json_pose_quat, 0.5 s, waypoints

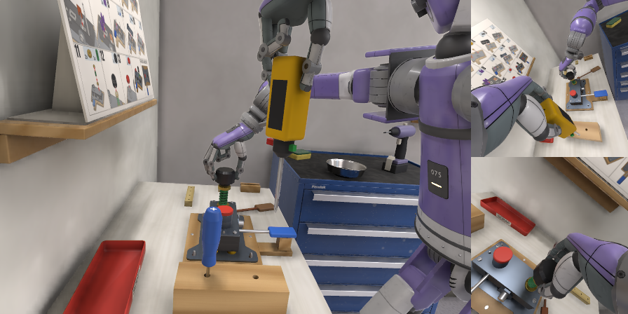R 458 -213 158, 0 1 -100, 100 2 0, 44, tips 15 17 124, 24 76 125, 6 75 125, -10 43 56. L 425 115 408, -1 2 -100, -44 90 2, 35, tips 17 -19 124, 25 -70 126, 7 -69 125, -10 -43 56. Base. Camera 552 501 403, -16 -95 -26, -99 14 9
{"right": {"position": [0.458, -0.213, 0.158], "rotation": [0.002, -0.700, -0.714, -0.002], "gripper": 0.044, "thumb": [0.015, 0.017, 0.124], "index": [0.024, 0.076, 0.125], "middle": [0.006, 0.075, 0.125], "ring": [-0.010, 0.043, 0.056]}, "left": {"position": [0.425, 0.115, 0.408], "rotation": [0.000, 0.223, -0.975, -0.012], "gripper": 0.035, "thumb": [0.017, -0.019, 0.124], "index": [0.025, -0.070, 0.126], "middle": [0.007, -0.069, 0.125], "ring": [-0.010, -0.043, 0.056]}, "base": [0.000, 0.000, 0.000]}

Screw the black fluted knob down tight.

{"right": {"position": [0.457, -0.213, 0.158], "rotation": [0.002, -0.968, -0.250, -0.001], "gripper": 0.029, "thumb": [0.019, 0.035, 0.121], "index": [0.023, 0.066, 0.124], "middle": [0.005, 0.066, 0.123]}, "left": {"position": [0.425, 0.115, 0.409], "gripper": 0.020, "thumb": [0.022, -0.065, 0.106], "index": [0.021, -0.046, 0.118], "middle": [0.006, -0.049, 0.117], "ring": [-0.010, -0.044, 0.056]}}
